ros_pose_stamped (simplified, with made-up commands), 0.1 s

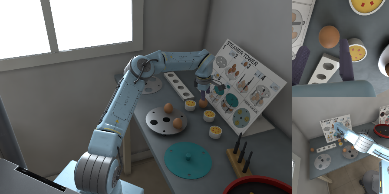R 700 -179 80, -1 -15 -99, -100 9 0, 54. Base. Camera -368 -338 862, 73 31 -60, 41 -91 2
pose: {position: {x: 0.7002, y: -0.1787, z: 0.0799}, orientation: {x: 0.674, y: -0.735, z: 0.053, w: 0.055}}
gripper: {position: 0.0542}
base: {forward: 0.0000, left: 0.0000, turn_left: 0.000}

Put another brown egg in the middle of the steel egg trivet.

pose: {position: {x: 0.7018, y: -0.1775, z: 0.0649}, orientation: {x: 0.674, y: -0.735, z: 0.053, w: 0.055}}
base: {forward: -0.0001, left: -0.0001, turn_left: 0.000}
